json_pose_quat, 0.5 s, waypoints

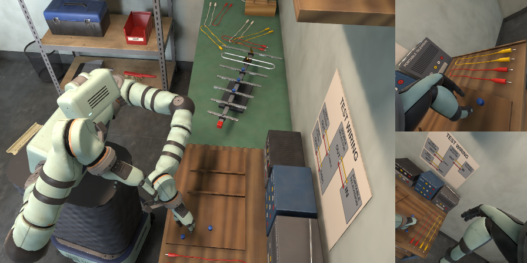R 484 -266 453, 0 0 -100, 100 0 0, 81, tips 13 -10 103, 18 89 104, 3 90 105. L 550 -150 63, 0 0 -100, -95 31 0, 14, tips 13 -21 104, 13 -58 105, 6 -37 62. Base. Camera 747 -603 1134, -20 62 -76, 95 31 -1
{"right": {"position": [0.484, -0.266, 0.453], "rotation": [0.002, -0.708, -0.706, 0.000], "gripper": 0.081, "thumb": [0.013, -0.010, 0.103], "index": [0.018, 0.089, 0.104], "middle": [0.003, 0.090, 0.105]}, "left": {"position": [0.550, -0.150, 0.063], "rotation": [0.000, 0.588, -0.809, 0.002], "gripper": 0.014, "thumb": [0.013, -0.021, 0.104], "index": [0.013, -0.058, 0.105], "middle": [0.006, -0.037, 0.062]}, "base": [0.000, 0.000, 0.000]}

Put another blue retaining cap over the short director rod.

{"right": {"rotation": [0.002, -0.708, -0.706, 0.001]}, "left": {"position": [0.547, -0.162, 0.045], "rotation": [0.000, 0.592, -0.806, 0.000], "index": [0.012, -0.058, 0.105]}}
